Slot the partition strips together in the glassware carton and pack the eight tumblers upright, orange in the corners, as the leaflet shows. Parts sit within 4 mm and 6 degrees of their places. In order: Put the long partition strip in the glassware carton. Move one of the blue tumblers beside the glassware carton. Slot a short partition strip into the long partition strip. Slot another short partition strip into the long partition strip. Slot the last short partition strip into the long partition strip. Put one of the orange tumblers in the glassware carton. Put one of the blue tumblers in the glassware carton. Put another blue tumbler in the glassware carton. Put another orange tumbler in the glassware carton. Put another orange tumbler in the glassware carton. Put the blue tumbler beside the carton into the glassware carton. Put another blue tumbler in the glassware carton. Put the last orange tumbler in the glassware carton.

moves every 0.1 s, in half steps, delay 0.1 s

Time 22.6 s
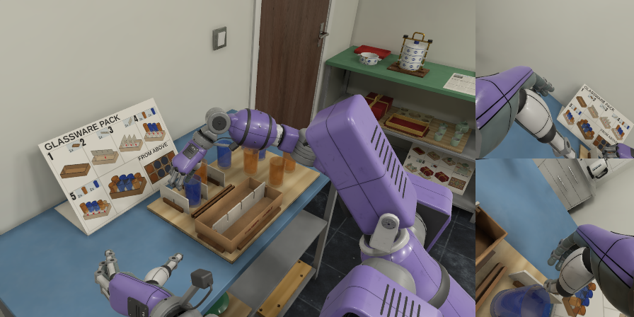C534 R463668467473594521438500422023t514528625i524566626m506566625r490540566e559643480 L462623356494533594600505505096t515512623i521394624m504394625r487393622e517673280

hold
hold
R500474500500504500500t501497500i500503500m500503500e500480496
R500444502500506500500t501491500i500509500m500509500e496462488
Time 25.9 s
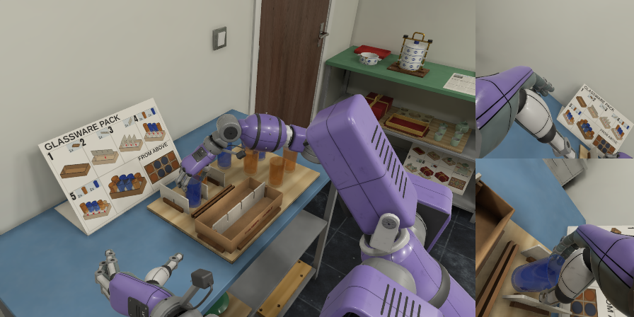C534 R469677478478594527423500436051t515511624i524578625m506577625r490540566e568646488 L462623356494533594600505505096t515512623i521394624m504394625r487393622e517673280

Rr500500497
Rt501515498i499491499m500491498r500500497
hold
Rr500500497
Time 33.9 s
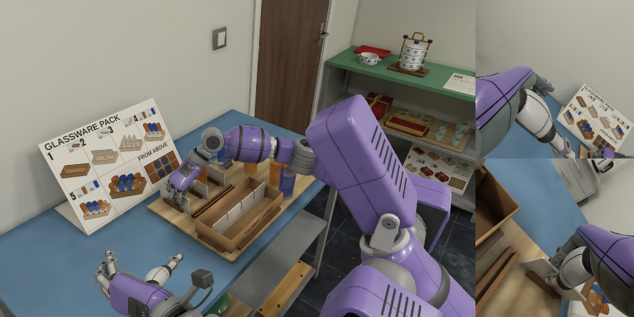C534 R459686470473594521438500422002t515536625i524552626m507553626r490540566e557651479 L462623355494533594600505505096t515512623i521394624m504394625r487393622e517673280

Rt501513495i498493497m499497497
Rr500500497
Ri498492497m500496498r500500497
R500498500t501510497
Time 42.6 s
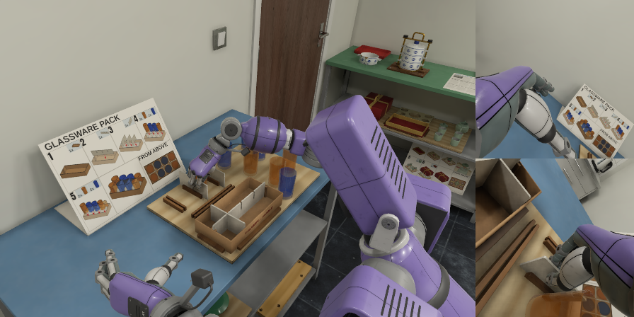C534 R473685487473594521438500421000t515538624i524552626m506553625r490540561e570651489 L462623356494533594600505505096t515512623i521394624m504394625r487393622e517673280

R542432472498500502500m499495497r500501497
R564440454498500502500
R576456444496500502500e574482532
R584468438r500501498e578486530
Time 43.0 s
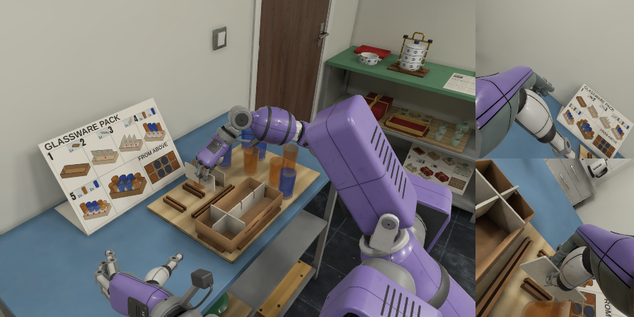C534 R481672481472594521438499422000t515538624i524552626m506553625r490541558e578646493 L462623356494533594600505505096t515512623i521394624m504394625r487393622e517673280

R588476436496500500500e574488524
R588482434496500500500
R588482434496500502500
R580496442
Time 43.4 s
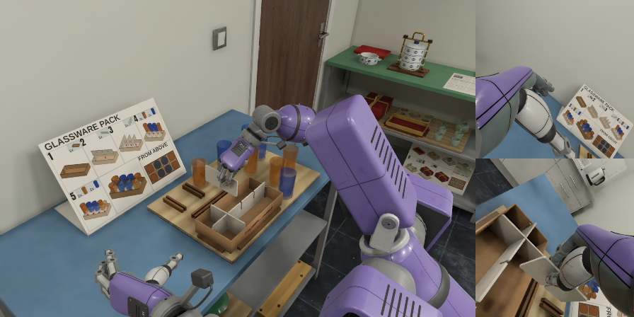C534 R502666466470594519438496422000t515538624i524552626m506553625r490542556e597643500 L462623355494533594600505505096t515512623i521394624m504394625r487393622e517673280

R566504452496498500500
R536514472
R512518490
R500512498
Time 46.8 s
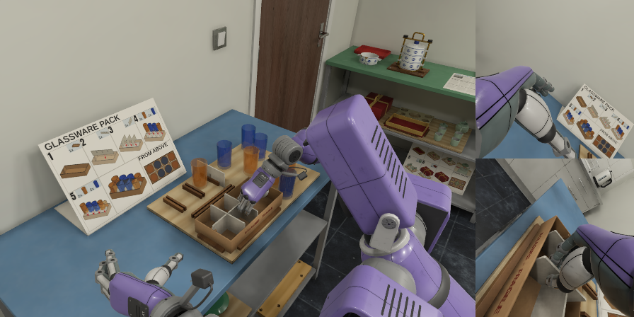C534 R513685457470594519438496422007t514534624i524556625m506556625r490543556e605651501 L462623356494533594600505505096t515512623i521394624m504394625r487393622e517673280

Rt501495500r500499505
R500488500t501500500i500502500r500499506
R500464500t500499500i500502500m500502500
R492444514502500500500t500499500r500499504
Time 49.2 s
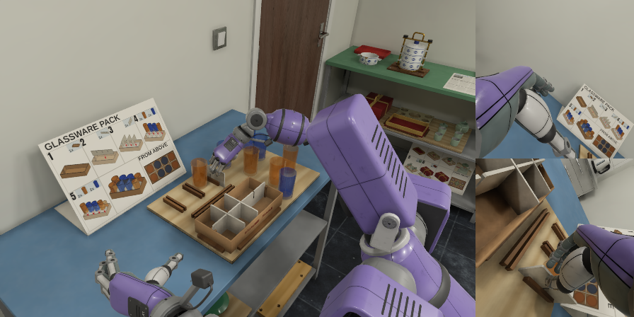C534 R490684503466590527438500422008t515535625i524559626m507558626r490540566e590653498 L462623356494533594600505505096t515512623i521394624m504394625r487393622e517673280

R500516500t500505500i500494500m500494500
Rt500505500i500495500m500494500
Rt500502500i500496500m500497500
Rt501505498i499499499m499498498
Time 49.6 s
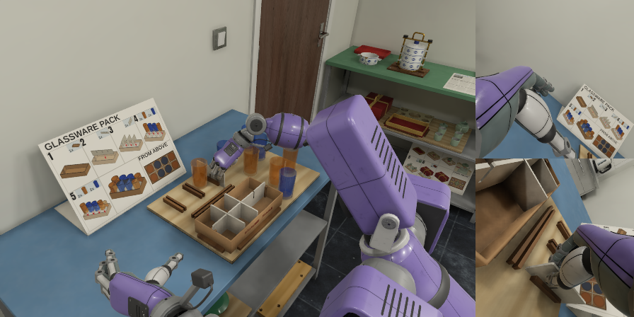C534 R490686503466590527438500422001t515537625i524554626m507553626r490540566e590653498 L462623355494533594600505505096t515512623i521394624m504394625r487393622e517673280

Rt501510496i499497498m499497497r500500497
Rt501513495i498496498m499495497
Rt501511496r500500497
Rt501511496i499494498m500494497r500500497
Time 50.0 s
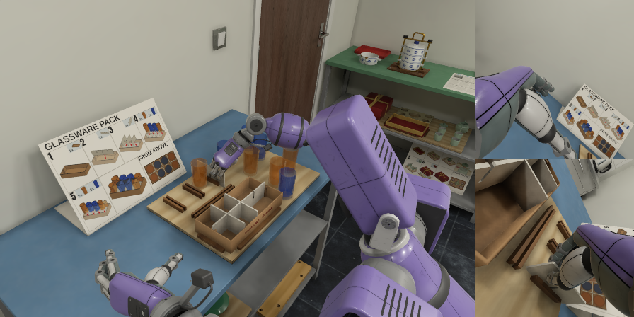C534 R490687503466590527438500422000t515539624i524554625m506554625r490540563e590653498 L462623356494533594600505505096t515512623i521394624m504394625r487393622e517673280

R500496500
R500482500r500500497
R500460500500500502500
R504432496i498495498r500501497
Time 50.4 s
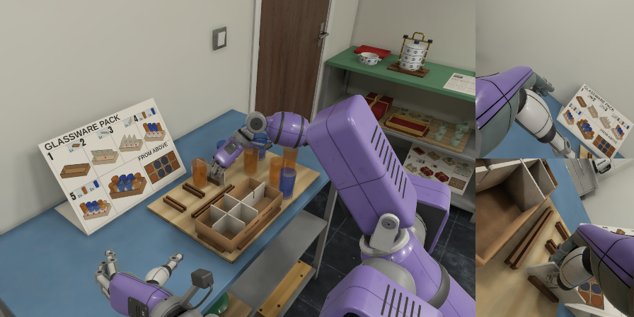C534 R490684503466590527438500422000t515539624i524553625m506554625r490540560e590653498 L462623356494533594600505505096t515512623i521394624m504394625r487393622e517673280

R510412492498500500500
R522400480498500502500e512458500
R536410466498500502500r500501498e526458504
R556434450
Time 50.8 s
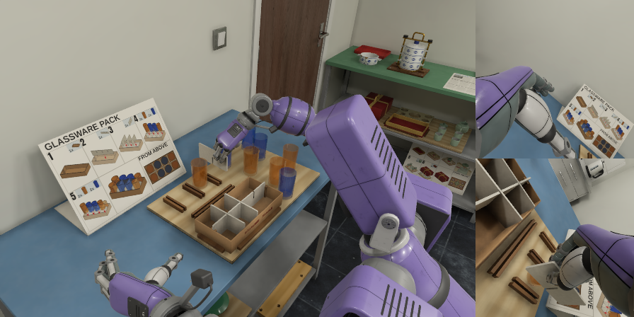C534 R493665499464590526438498422000t515539624i523554625m506554625r490541557e591646498 L462623356494533594600505505096t515512623i521394624m504394625r487393622e517673280

R570462436498500500500
R576490430496500502500
R580510424
R582524424496498500500e580512506
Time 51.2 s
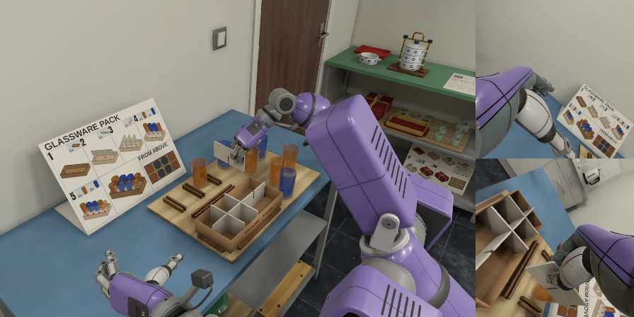C534 R511659483463589525438496422000t515539624i523554625m506554625r490542556e608644501 L462623356494533594600505505096t515512623i521394624m504394625r487393622e517673280

R578528428496498500500e576510500
R566532436496500502500e566512498
R554538448
R532532470
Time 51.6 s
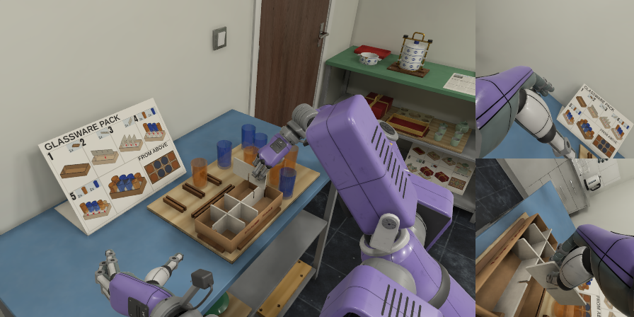C534 R525665469462589524438494422000t515539624i523554625m506554625r490542556e622647500 L462623355494533594600505505096t515512623i521394624m504394625r487393622e517673280

R512524490
R502514498498498498500
hold
hold
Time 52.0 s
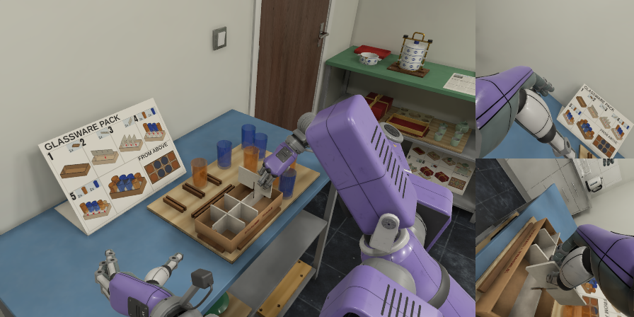C534 R527668468462590523438494422000t515539624i523554625m506554625r490542556e624648500 L462623356494533594600505505096t515512623i521394624m504394625r487393622e517673280

R498504500500496498500
R498510502502494498500
R498516502
R500518500
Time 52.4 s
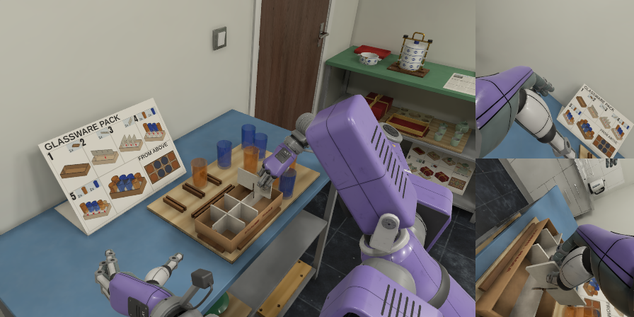C534 R526670468462590523440495420000t515539624i523554625m506554625r490542556e624648500 L462623356494533594600505505096t515512623i521394624m504394625r487393622e517673280

R500522500
R500526500
R500518500
hold
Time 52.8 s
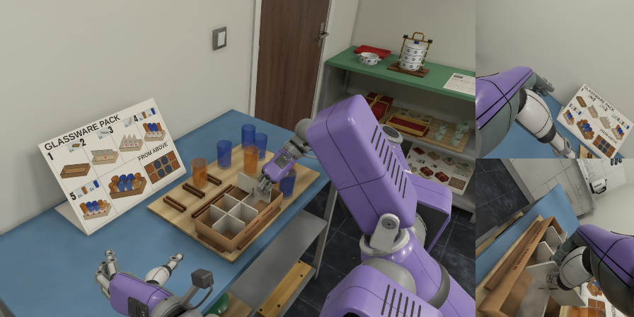C534 R526675468462590523440495420000t515539624i523554625m506554625r490542556e625650500 L462623356494533594600505505096t515512623i521394624m504394625r487393622e517673280

hold
R500494500
R500488500
hold
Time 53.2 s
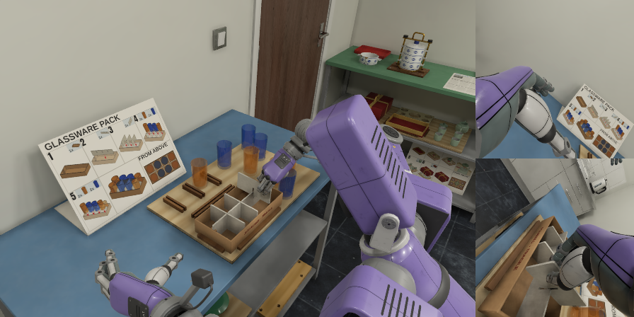C534 R527674468462590523440495420000t515539624i523554625m506554625r490542556e624649500 L462623356494533594600505505096t515512623i521394624m504394625r487393622e517673280

hold
hold
R500486502500498498500
R500476502
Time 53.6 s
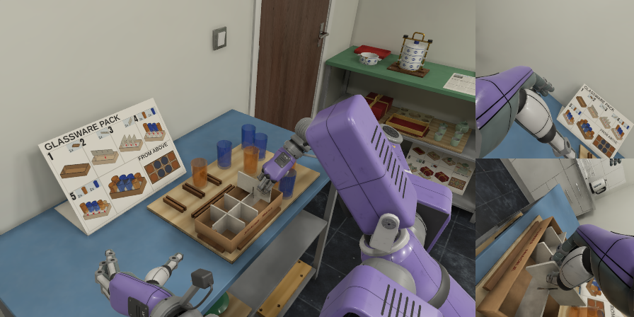C534 R527673468463590523440495420000t515539624i523554625m506554625r490542556e624649500 L462623356494533594600505505096t515512623i521394624m504394625r487393622e517673280

R500488500
R500510500
R500524500
R500524500
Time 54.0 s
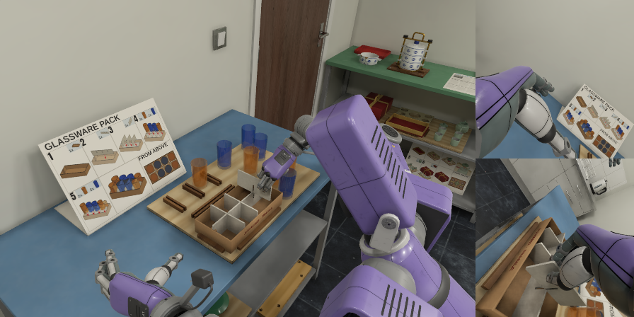C534 R527672468463590522441496419000t515539624i523554625m506554625r490542556e623649500 L462623356494533594600505505096t515512623i521394624m504394625r487393622e517673280

R500516500
hold
hold
R500500500498500500500t500510497r499501500
hold
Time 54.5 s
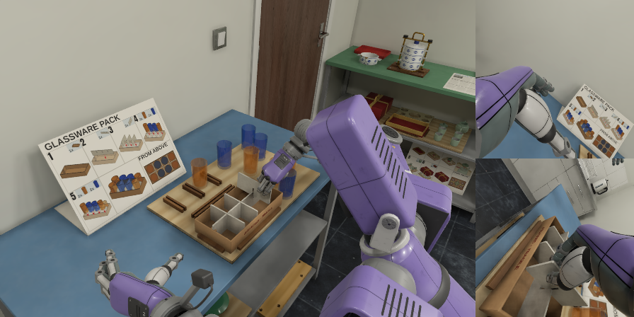C534 R527675468463590522441496419000t515539624i523554625m506554625r490542556e624650500 L462623355494533594600505505096t515512623i521394624m504394625r487393622e517673280

hold
R500494500
R500490500
R500492500
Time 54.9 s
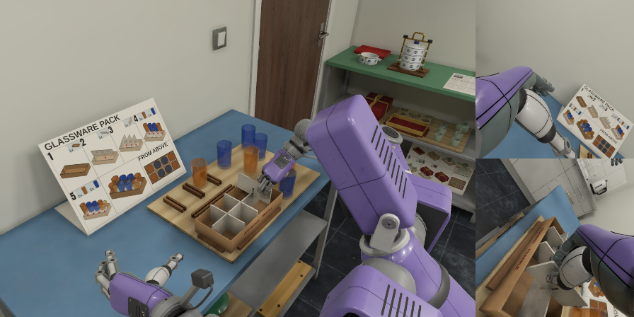C534 R527674468463590522441495419000t515539624i523554625m506554625r489543556e624650500 L462623356494533594600505505096t515512623i521394624m504394625r487393622e517673280

hold
hold
hold
R500486500502500500500
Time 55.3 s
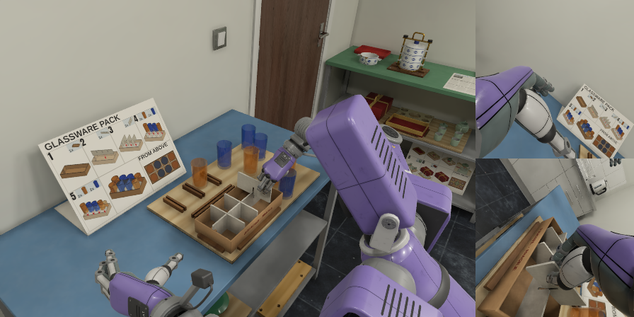C534 R527674468463590522441495419000t515539624i523554625m506554625r489543556e624650500 L462623356494533594600505505096t515512623i521394624m504394625r487393622e517673280

R500476500
R500488500
R500510500500500498500
R500522500
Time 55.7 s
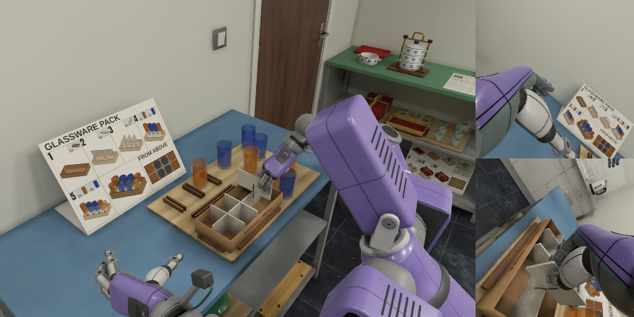C534 R527672468463590522441496419000t515539624i523554625m506554625r489543556e623649500 L462623356494533594600505505096t515512623i521394624m504394625r487393622e517673280

R498526500
R500516500
hold
hold
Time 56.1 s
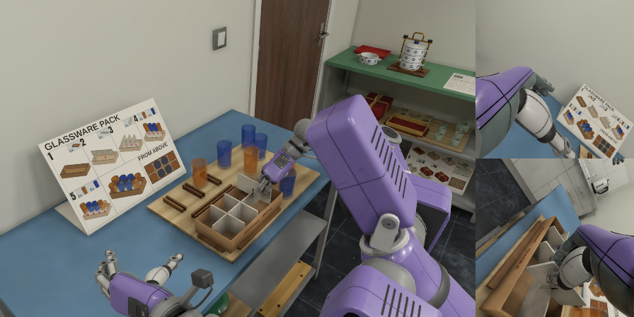C534 R527675468464590522441496419000t515539624i523554625m506554625r489543556e624650500 L462623356494533594600505505096t515512623i521394624m504394625r487393622e517673280

hold
R500518500e508498500
R500534500
R500538500
R500540500
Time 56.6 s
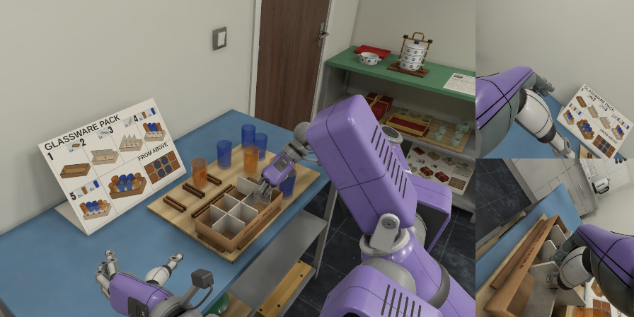C534 R527679468464590522441496419000t515539624i523554625m506554625r489543556e625650500 L462623355494533594600505505096t515512623i521394624m504394625r487393622e517673280

R500532500
R500520500
R500510500
hold
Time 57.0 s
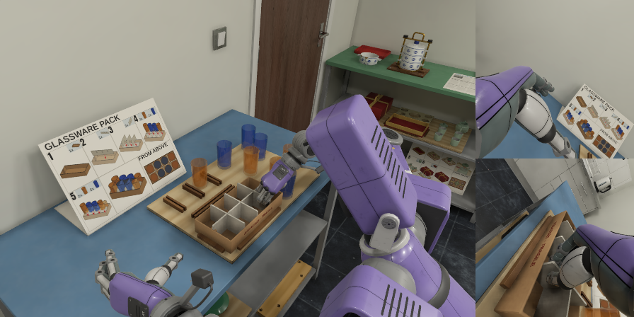C534 R527686468464590522441496419000t515539624i523554625m506554625r489543556e626652500 L462623356494533594600505505096t515512623i521394624m504394625r487393622e517673280

hold
Rt500508497i500497499m499496499
R500498500t500503499i500499499m500499499
Rt500499500i500501500m500501500
Rt500499500
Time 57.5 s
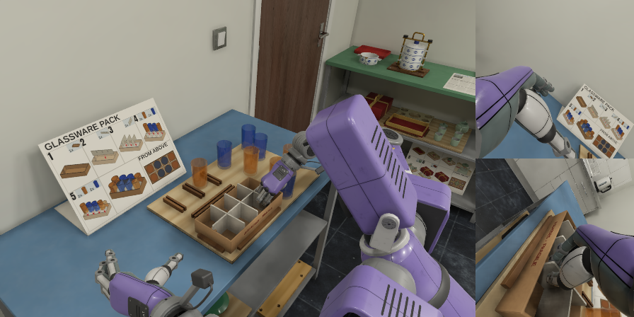C534 R527686468464590522441496419002t515538624i524555625m506555625r489543556e626652500 L462623356494533594600505505096t515512623i521394624m504394625r487393622e517673280

Rt500498500i500502500m500502500
Rt500498500i500502500m500502500
Rt500494500i500506500m500506500r500499502
Rt500492500i500509500m500509500r500499505
Rr501497507
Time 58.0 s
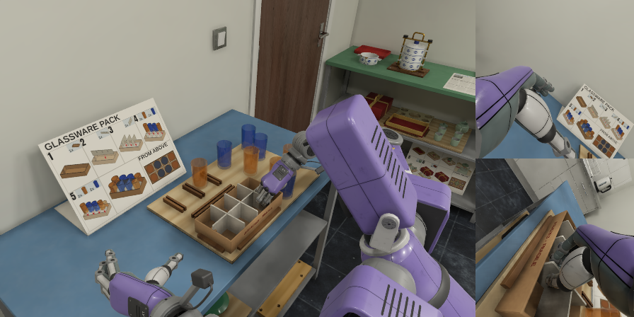C534 R527686468464590522441496419007t515535624i524558625m506557625r489543556e626652500 L462623356494533594600505505096t515512623i521394624m504394625r487393622e517673280

Rr501498507
Rt501500500i500501500m500501500
R500484500500502500500t501495500i500505500m500505500r500500503
R500460500500504500500t500489500i500510500m500510500
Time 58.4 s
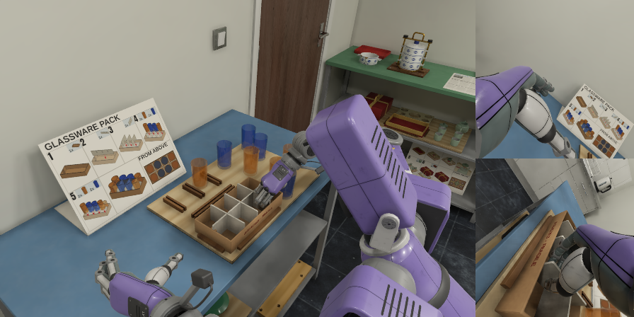C534 R527686468464590522441496419021t515529624i524565625m506565625r490540564e626652500 L462623356494533594600505505096t515512623i521394624m504394625r487393622e517673280

R502436504498510498500t500484500i500515500m500515500
R504416512498520498500t500482500i500517500m500517500
R512416530498524496500t500485500i500514500m500515500
R522424550496524496500i500509500m500509500
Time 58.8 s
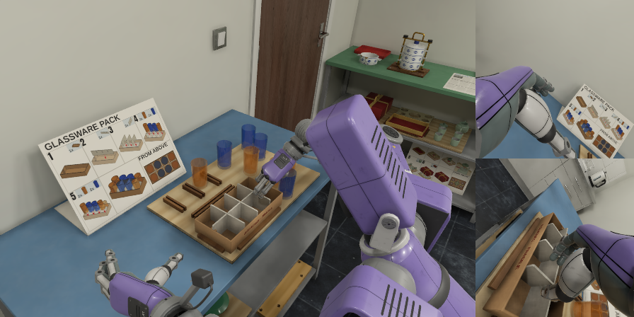C534 R527673470466591524434496425050t515514624i524580625m506580625r490540566e624649500 L462623356494533594600505505096t515512623i521394624m504394625r487393622e517673280

R532442568496526496500e528486492
R536460578498526496500e534490492
R540472584498526496500
R540482586498524496500
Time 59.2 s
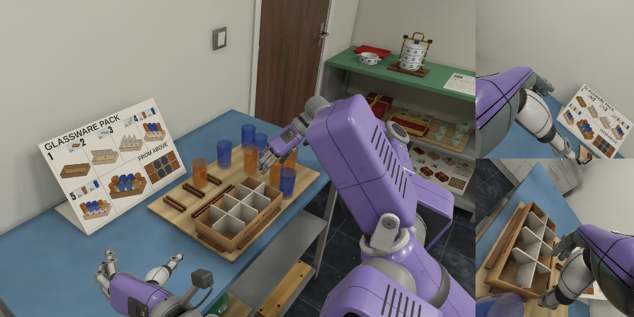C534 R534659484474592528421496439069t515505624i524589625m506589625r490540566e629646499 L462623356494533594600505505096t515512623i521394624m504394625r487393622e517673281

R540490590498526496500
R542494592498526494500
R540500588498526494500
R540506588498526496500
